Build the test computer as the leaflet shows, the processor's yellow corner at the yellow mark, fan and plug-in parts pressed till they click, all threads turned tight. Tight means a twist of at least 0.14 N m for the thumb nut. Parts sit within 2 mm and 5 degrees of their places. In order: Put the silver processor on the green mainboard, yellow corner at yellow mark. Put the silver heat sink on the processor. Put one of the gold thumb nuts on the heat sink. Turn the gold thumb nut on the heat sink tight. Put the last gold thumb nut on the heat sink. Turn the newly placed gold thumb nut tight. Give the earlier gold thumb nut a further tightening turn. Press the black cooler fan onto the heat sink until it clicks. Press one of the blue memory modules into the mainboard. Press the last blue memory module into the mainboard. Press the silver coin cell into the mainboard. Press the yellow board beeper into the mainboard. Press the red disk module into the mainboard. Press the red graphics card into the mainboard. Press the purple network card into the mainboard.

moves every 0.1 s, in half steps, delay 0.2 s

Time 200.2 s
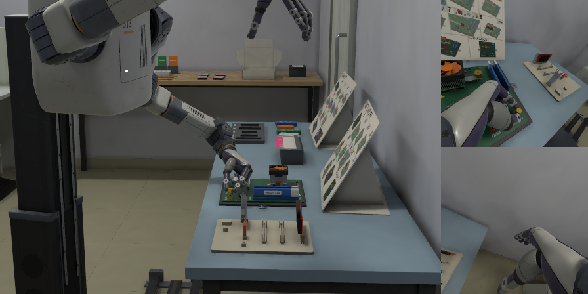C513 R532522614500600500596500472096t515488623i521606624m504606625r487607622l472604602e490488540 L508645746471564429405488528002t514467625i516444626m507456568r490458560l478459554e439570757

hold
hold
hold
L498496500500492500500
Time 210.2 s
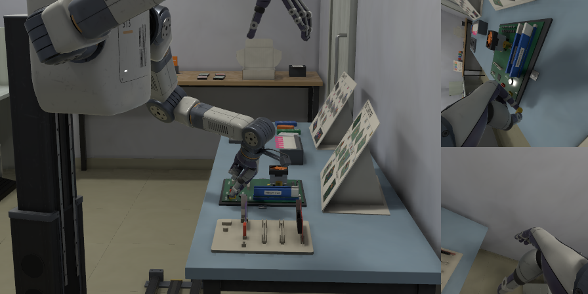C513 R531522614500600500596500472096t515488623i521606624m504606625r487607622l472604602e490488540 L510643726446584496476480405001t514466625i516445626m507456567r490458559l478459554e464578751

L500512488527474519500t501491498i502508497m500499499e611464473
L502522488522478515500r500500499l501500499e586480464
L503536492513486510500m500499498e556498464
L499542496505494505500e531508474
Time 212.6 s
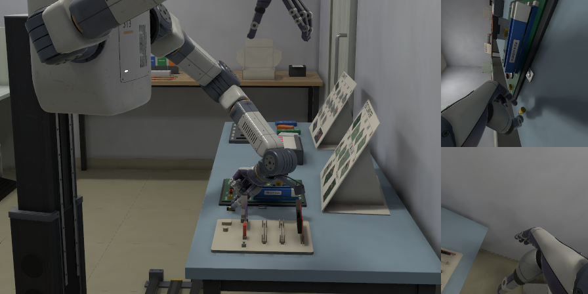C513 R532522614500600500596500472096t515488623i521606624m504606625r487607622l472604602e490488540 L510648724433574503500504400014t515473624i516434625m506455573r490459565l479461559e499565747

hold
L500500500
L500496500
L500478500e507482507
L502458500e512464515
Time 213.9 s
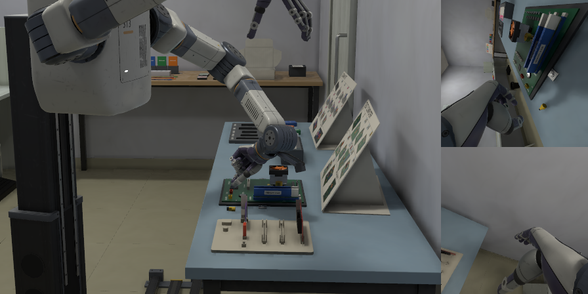C513 R531522614500600500596500472096t515488623i521606624m504606625r487607622l472604602e490488540 L510634724433574503500503400013t515473624i516434625m506456574r490460566l479461559e503552752

L498500498498500502500
L497502496495502505500
L497502492489504508500
L497504490485506510500
L496502486480508515500e492508501
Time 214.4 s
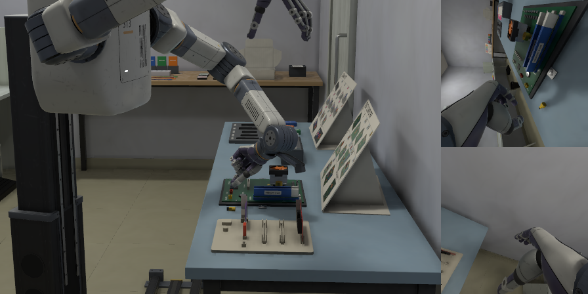C513 R531522614500600500596500472096t515488623i521606624m504606625r487607622l472604602e490488540 L510634723431573502499501400013t515473624i516434625m506456574r490460566l479461559e503552752

L494504485476510517500e490512501
L494502483470512520500e490512501
L493502479467514523500e492510501
L493502477461516525500e490512499
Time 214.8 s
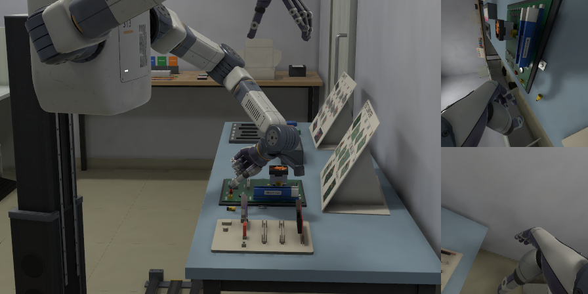C513 R531522614500600500596500472096t515488623i521606624m504606625r487607622l472604602e490488540 L508634720425565496494487401013t515473624i516434625m506456574r490460566l479461559e502553752

L493502477459518526500e490514499
L493500477453520526500e488514502
L493498477449522525500e486514502
L493496477445524526500e484514502
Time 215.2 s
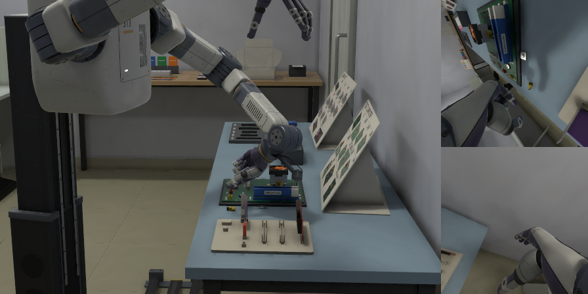C513 R531522614500600500596500472096t515488623i521606624m504606625r487607622l472604602e490487540 L507634716414550490488461409013t515473624i516434625m506456574r490460566l479461559e500556752

L495496478443526524500e484514502
L495496480438526522500e482516502
L498494484436528521500e480514505
L498492486432528519500e478516505
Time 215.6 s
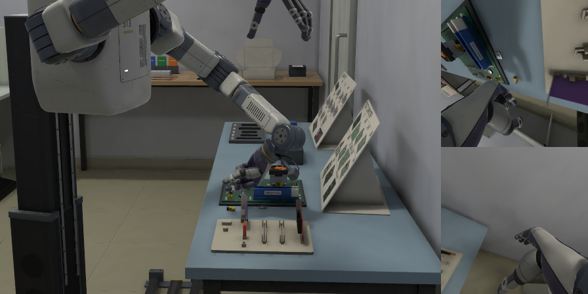C513 R531522614500600500596500472096t515488623i521606624m504606625r487607622l472604602e490488540 L505633711405531490484428432013t515473624i516434625m506456574r490460566l479461559e498559752

L501492490429530516500e478516505
L501494494429530510500e476514505
L502496498428530506500e474514505
L504496501428532502500e474514505
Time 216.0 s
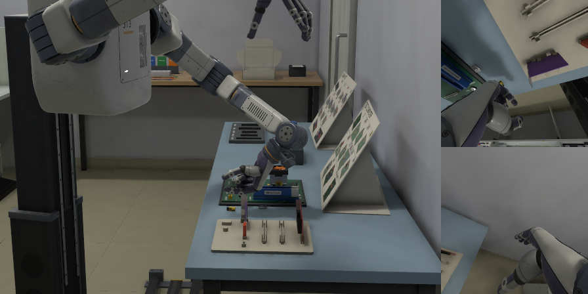C513 R531522614500600500596500472096t515488623i521606624m504606625r487607622l472604602e490488540 L505631709401516498485405474013t515473624i516434625m506456574r490460566l479461559e494562753

L505498505427532500500e474514505
L507498509429530495500e474512505
L508502511430530491500e473510506
L508502515433528485500e473510506
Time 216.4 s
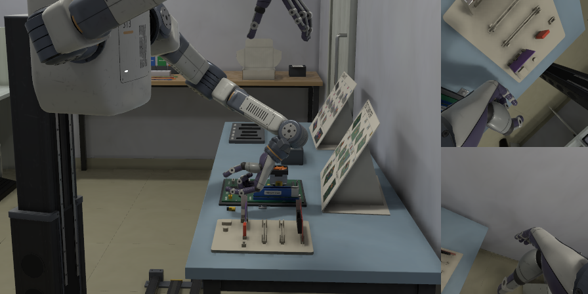C513 R531522614500600500596500472096t515488623i521606624m504606625r487607622l472604602e490488540 L506630710402517511486404525013t515473624i516434625m506456574r490460566l479461559e489564754

L508504517435528482500e471510506
L509506519439526480500e473508506
L511508519442526477500e474508505
L511508521446524473500e474506505
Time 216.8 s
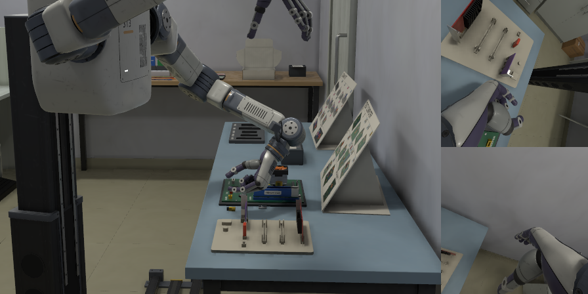C513 R531522614500600500596500472096t515488623i521606624m504606625r487607622l472604602e490488540 L508631713407534518486426566013t515473624i516434625m506456574r490460566l479461559e484566755

L513508520450522472500e474506505
L511508521454522472500e476504505
L511508521458520471500e478504505
L511508521462518473500e480502505
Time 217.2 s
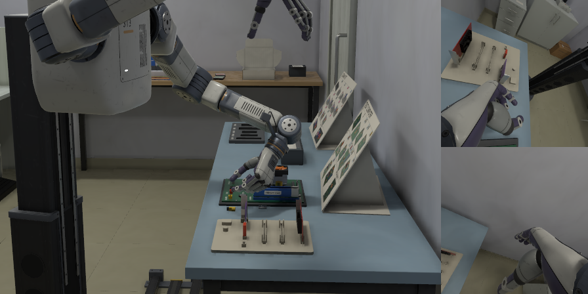C513 R532522614500600500596500472096t515488623i521606624m504606625r487607622l472604602e490487540 L510634717418555516488456589013t515473624i516434625m506456574r490460566l479461559e479568756

L511508519468516474500e482502504
L510506517472514475500e482502504
L510506515475512477500
L508504515479510479500
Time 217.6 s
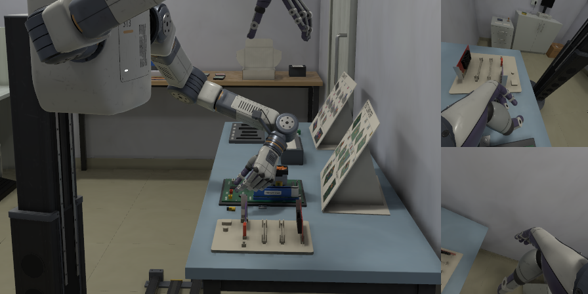C513 R531522614500600500596500472096t515488623i521606624m504606625r487607622l472604602e490487540 L513636720431572510493481598013t515473624i516434625m506456574r490460566l479461559e475568757

L508504511483508482500
L506502511488508485500
L505502507490506489500
L503502506
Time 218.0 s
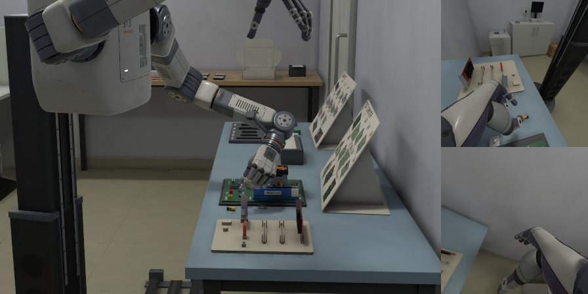C513 R531522614500600500596500472096t515488623i521606624m504606625r487607622l472604602e490488540 L515637723442582503498495600013t515473624i516434625m506456574r490460566l479461559e472568758

hold
hold
L500502500500500500500
L500516500
L500532500
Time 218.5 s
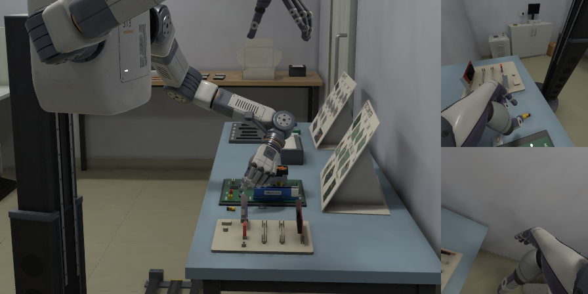C513 R531522614500600500596500472096t515488623i521606624m504606625r487607622l472604602e490488540 L516637723445584502500498600013t515473624i516434625m506456574r490460566l479461559e472568758

L500538498
L500532500
L500518500
hold
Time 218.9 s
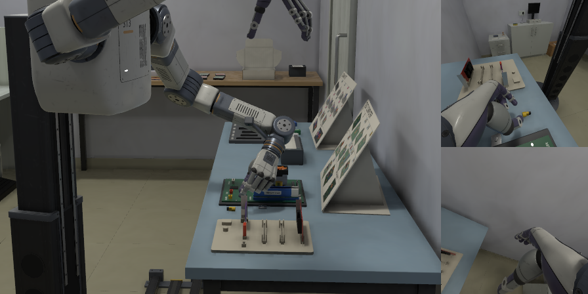C513 R531522614500600500596500472096t515488623i521606624m504606625r487607622l472604602e490488540 L516642723445584502500498600013t515473624i516434625m506456574r490460566l479461559e472571756

hold
hold
hold
hold
hold
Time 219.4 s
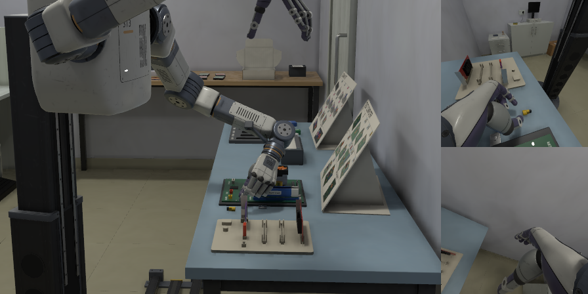C513 R531522614500600500596500472096t515488623i521606624m504606625r487607622l472604602e490488540 L516644723445584502500498600013t515473624i516434625m506456574r490460566l479461559e473572755

L492512497500506500500
L483524496500512500500
L477534495500516500500
L479536497500514500500t500496500i500504500
L480532499
L486524500i500505500
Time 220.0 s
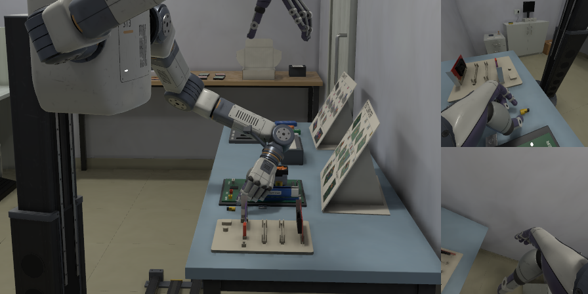C513 R531522614500600500596500472096t515488623i521606624m504606625r487607622l472604602e490488540 L513648723446584505506498600013t515473624i516434625m506456574r490460566l479461559e473573754

L490514501t500497500i500505500
Li500505500
Lt499497500i500505500
L496504503500500500500t499497501i500506500
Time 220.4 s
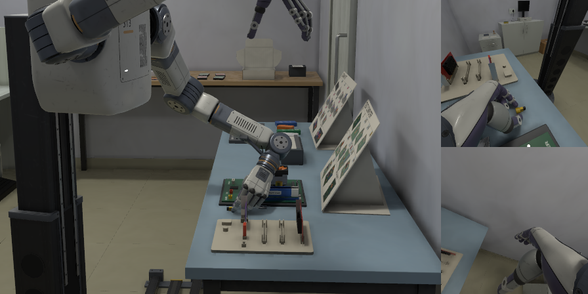C513 R531522614500600500596500472096t515488623i521606624m504606625r487607622l472604602e490487540 L510652723446584507510498600007t515469624i516439625m506456574r490460566l479461559e473575752

Li501506500
Lt500501500i501507499
Lt500497499i501506498
Lt500494498i501508497m500500497r500500497l500500498
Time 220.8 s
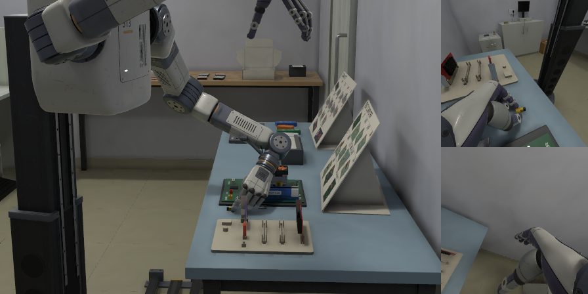C513 R531522614500600500596500472096t515488623i521606624m504606625r487607622l472604602e490488540 L510652722446584506510499600002t515467625i516442627m506456574r490460566l479461559e472575753

Ll501500497
L498504502t500492498i501508497m500500497r500500497
Li501508498m500500497r500500497l501499498e512486511
Lm500500497r500500497l500500498e519474518
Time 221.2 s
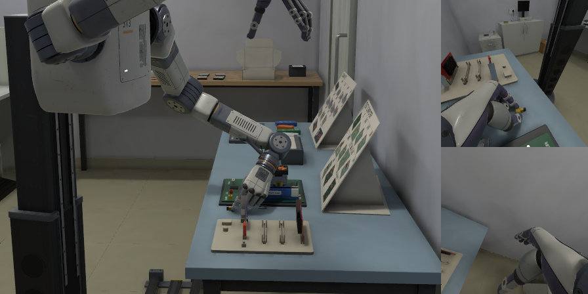C513 R531522614500600500596500472096t515488623i521606624m504606625r487607622l472604602e490488540 L510652723446584507510498600002t515467624i516444626m506456572r490460564l479461558e472575753

Le523468519
L498504502500500500500m500500497r500499498l500500498e522470515
L503496504501498496500e513468520
L509484505507492491500e499464526
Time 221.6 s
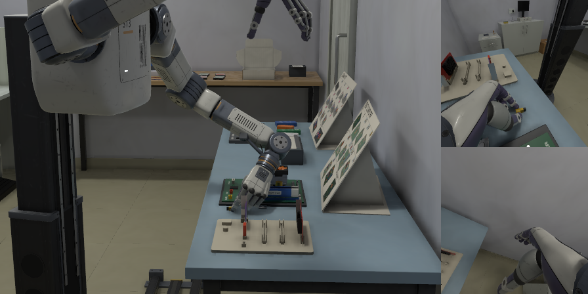C513 R531522614500600500596500472096t515488623i521606624m504606625r487607622l472604602e490488540 L510652723446584507510498599001t515467624i516444626m506456568r490460561l479460555e475571755

L509474509512486484500m500500499r499499499l500499499
L505472509515480478500t501495499i501505498
L500478512517478474500m500500501l500499500
L498484512519478473500r500500501l500500501
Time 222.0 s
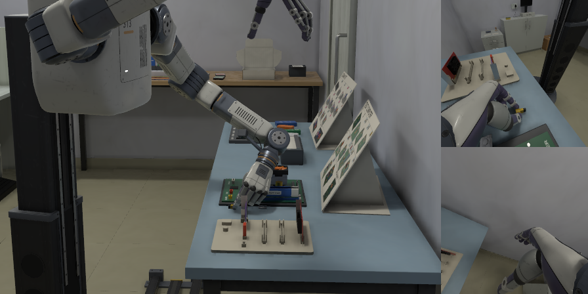C513 R532522614500600500596500472096t515488623i521606624m504606625r487607622l472604602e490488540 L512650724450586508506494600001t514467624i516444626m506456566r490459559l479460554e475564760

L496488513519478473500t501494498
L496490513519476473500
L494490513519476473500e512396529
L494490513520478471500
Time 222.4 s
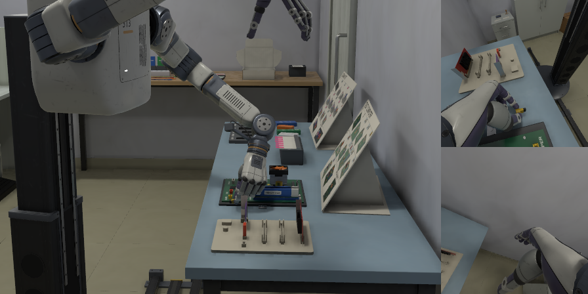C513 R531522614500600500596500472096t515488623i521606624m504606625r487607622l472604602e490488540 L512647726464592513489482598002t515467625i516444626m506456567r490459560l478459554e470550768

L493492511521478473500
L495494511519480475500
L497494508515482478500e570424482
Re500500500 L497494506512486482500e539454489
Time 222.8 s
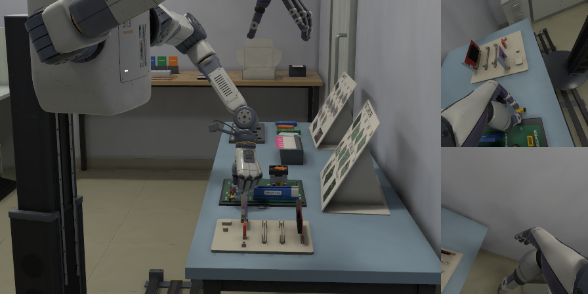C513 R531522614500600500596500472096t515488623i521606624m504606625r487607622l472604602e490488540 L511645729478595522470472591002t515467624i516444626m506456567r490459560l478459554e476529772

L496494503506488485500
L497496504506490487500
L495496505509490489500
L495498507510488487500
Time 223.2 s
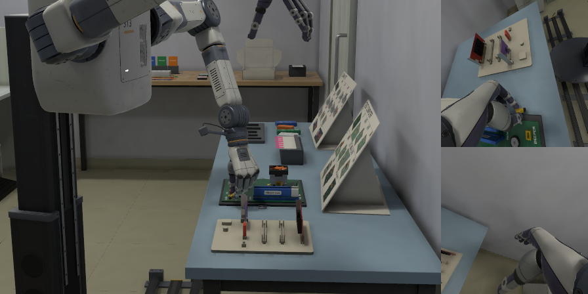C513 R532522614500600500596500472096t515488623i521606624m504606625r487607622l472604602e490488540 L511644731488595528458469585002t515467624i516444626m506456567r490459560l478459554e484519770

L497496506512486484500
L499496506513484480500
L497496508515482478500
L495494509517480474500
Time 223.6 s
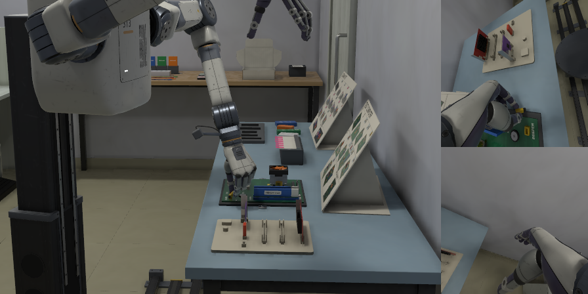C513 R531522614500600500596500472096t515488623i521606624m504606625r487607622l472604602e490488540 L510643732494594533449468580002t515467624i516444626m506456567r490459560l478459554e482518771

L495494511519478473500
L497494510520476471500
L495494511520476471500
L493494511521478473500
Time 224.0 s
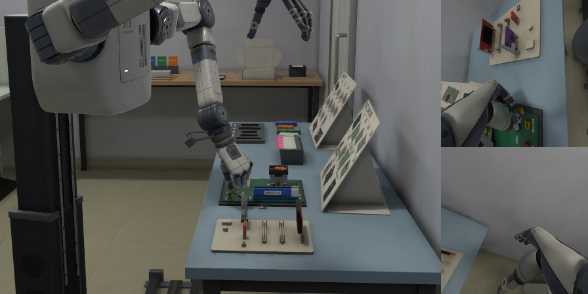C513 R531522614500600500596500472096t515488623i521606624m504606625r487607622l472604602e490488540 L509642734503590543434469569002t515467624i516444626m506456567r490459560l478459554e481520771

L495494511521478473500t502493499i501506498m500500501
L496494513521478473500t502494499
L494496513521476473500
L494496513521476473500t501493498i501507498m500500499l501500500
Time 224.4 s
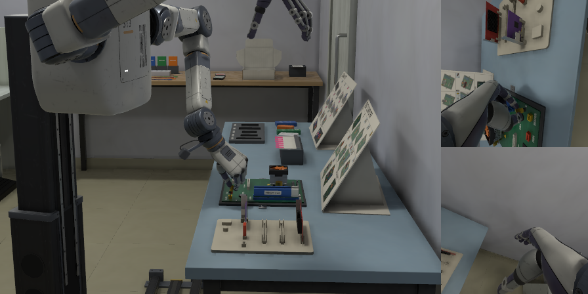C513 R531522614500600500596500472096t515488623i521606624m504606625r487607622l472604602e490488540 L509641737512582556419475553002t515467624i516444626m506456567r490459560l478459554e479526772

L495498511521478473500t501492498r500500499
L497498510521478473500m500500498l501500499
L498502512521478473500t500492498i501508498
L498506512519478473500t500494498i501507498r500499499
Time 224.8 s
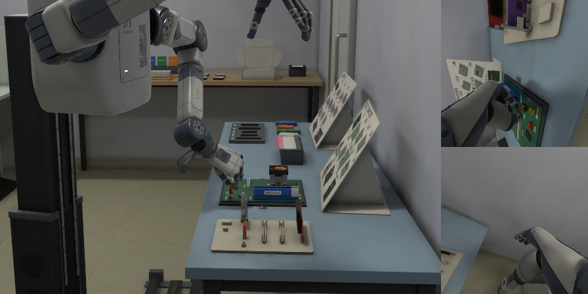C513 R531522614500600500596500472096t515488623i521606624m504606625r487607622l472604602e490488540 L508639740516572568409485537001t516466624i516444626m506456567r490459560l478459554e475537771

L497514508515482478500
L497520506512488484500
L499518504507492491500t501495499i501505498m500500501r500500501l500500501
hold
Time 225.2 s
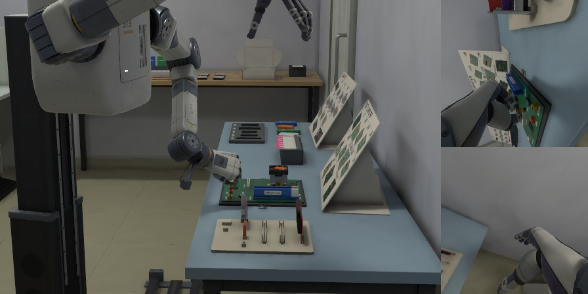C513 R531522614500600500596500472096t515488623i521606624m504606625r487607622l472604602e490488540 L507640742517560578403497523001t515466624i516444626m506456566r490458559l479459553e471550768

L500502500502500500500r500501501
Lm500500501
hold
hold
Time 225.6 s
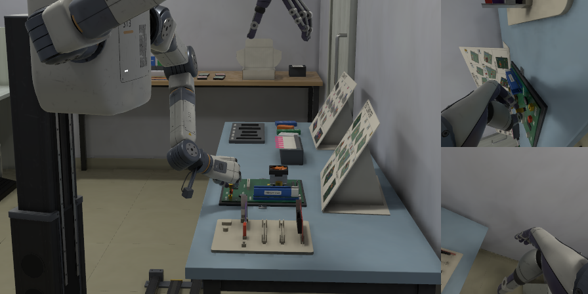C513 R531522614500600500596500472096t515488623i521606624m504606625r487607622l472604602e490488540 L507642743516557581402500519002t516467625i516444626m506456567r490458560l478459554e469554767

hold
L500506498498496500500
L502512498498492500500
L502514498498492500500
L500512500
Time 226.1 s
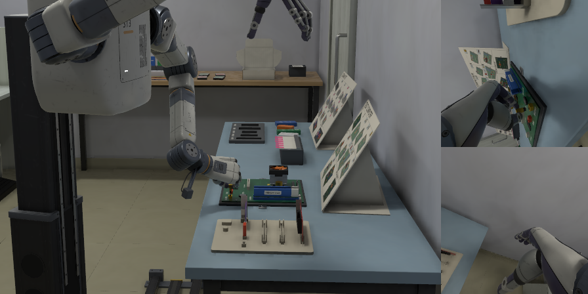C513 R531522614500600500596500472096t515488623i521606624m504606625r487607622l472604602e490488540 L507643743515557581402500519002t516467625i516444626m506456568r490459560l478459554e469554767

L500510500
L500510500
hold
hold
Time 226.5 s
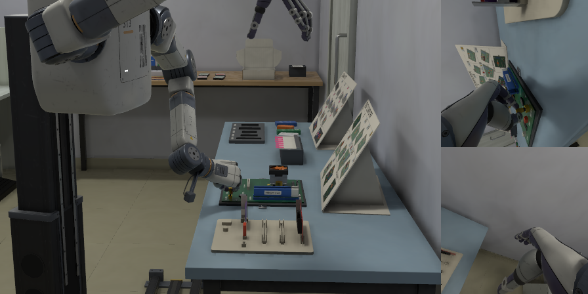C513 R531522614500600500596500472096t515488623i521606624m504606625r487607622l472604602e490488540 L507645743513557581401500516002t516467625i516444626m506456568r490459560l478459554e469557766

hold
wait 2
Lt500497499i500503499
Lt499500500i500501500
Lt500502500i500498500
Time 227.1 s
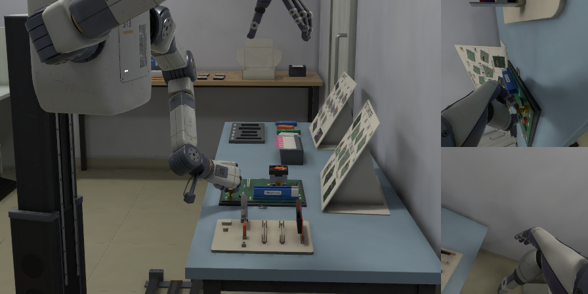C513 R531522614500600500596500472096t515488623i521606624m504606625r487607622l472604602e490488540 L507645742513557581401500516002t516467625i516444626m506456568r490459560l478459554e468557765

Lt500504500i500496500
Lt500505500i499492500m500500502r500500502l500500501
Lt500503500i499494500r500501503l500501503
Lt500500499m500500502r500501505l501502503
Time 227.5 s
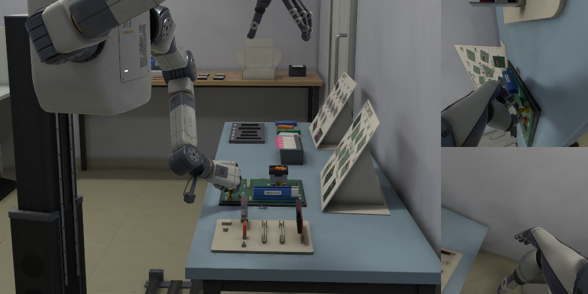C513 R531522614500600500596500472096t515488623i521606624m504606625r487607622l472604602e490488540 L507645742513557581401500516005t515469625i516442626m506456568r490459560l478459554e468557765

Lt500498500m500500502r500501503l501501503
Lm500500502r500500502l501501502
Li500500499m500500502r500500502l500500502
L500492500498500500500m500500502
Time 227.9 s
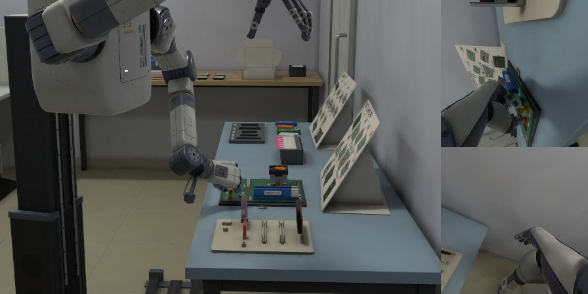C513 R531522614500600500596500472096t515488623i521606624m504606625r487607622l472604602e490488540 L507645743513557581401500516009t515470624i516436626m506456571r490460564l479461558e468557765

L500478500494500501500m500500502
L500472502484498502500
L501480506472496504500m500500501
L501490508464496505500t500494500i500503501
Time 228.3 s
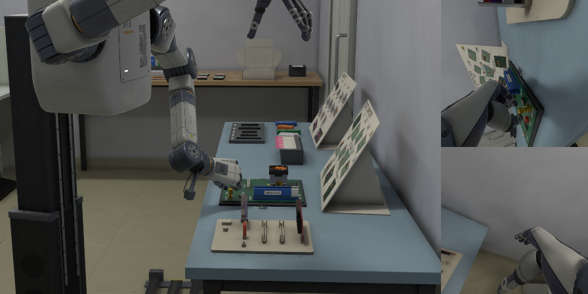C513 R531522614500600500596500472096t515488623i521606624m504606625r487607622l472604602e490488540 L507643742513559579401500516009t515470625i516436625m506456573r490460566l479461559e469555766

L501494508460496505500
L499496508460496505500t500494499i500504500
L499496508460496503500t500494500i501507500
L501496508460496503500t500495500
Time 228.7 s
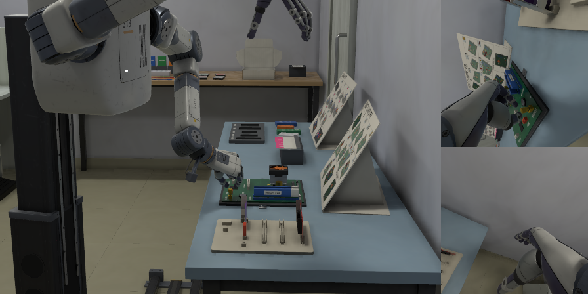C513 R531522614500600500596500472096t515488623i521606624m504606625r487607622l472604602e490488540 L507642743509577564401501513003t515465625i516439626m506456574r490460566l479461559e472543770

L501496508458496504500i501506500
L501496510458496506500t500497499i500506499
L499498510460496505500t500495498i500507498r500500499
L501498510460496505500t500490497i501510497m500500497r500500497l500499498
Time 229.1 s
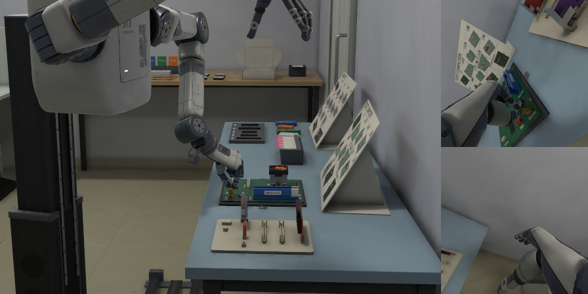C513 R531522614500600500596500472096t515488623i521606624m504606625r487607622l472604602e490488540 L507641744506591541401502510000t515460625i517445626m506456574r490460566l479461559e477529772

L499498508460496503500t501491497l501500497
L499498510462496505500t501496499i501504499m500500497r500500497l501500497
L499500506468496504500t501496499m500500497r500500497l501500498
L501500506476496503500m500500497l500499498
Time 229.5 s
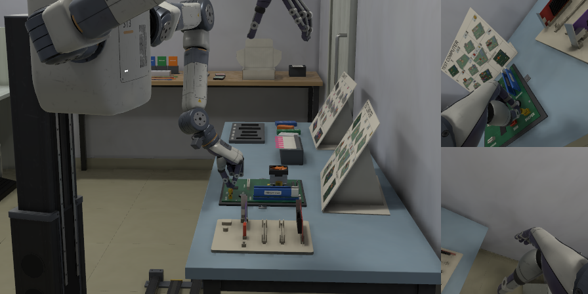C513 R532522614500600500596500472096t515488623i521606624m504606625r487607622l472604602e490488540 L507641745502599516400501508000t515458624i516448626m506456571r490460563l479461557e481519771

L499500504482498502500r500499498
L501500504
L500506502496500501500
L500510500
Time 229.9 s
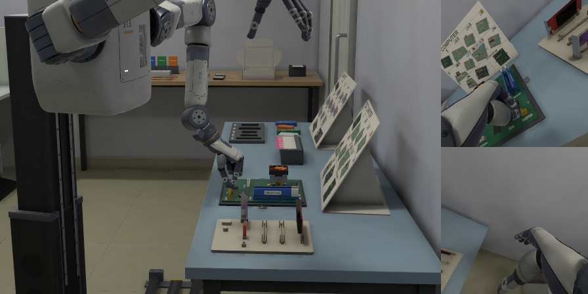C513 R531522614500600500596500472096t515488623i521606624m504606625r487607622l472604602e490488540 L507641745500600501400500506000t515459624i517447626m507456568r490459561l479460555e482515771

L500512498t500496498
L500512500
L500514500t500491497i501508497
L498518500t501486495i502512495m500500498r499499498l500500499
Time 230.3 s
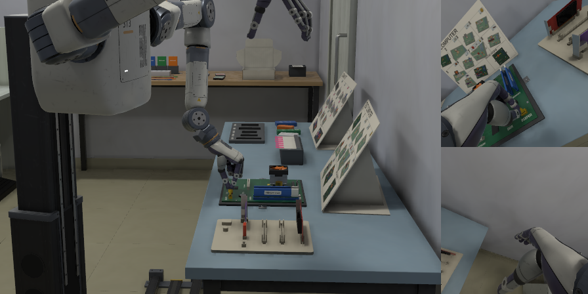C513 R531522614500600500596500472096t515488623i521606624m504606625r487607622l472604602e490488540 L507643745500600500400500506000t515459624i517448626m507456568r490459560l479460555e482516771

L498522500i502512495m500500497l500499498
Lr500499497
Li502513495m500500497l500499498
L496522503m500499498r500499498l500499498
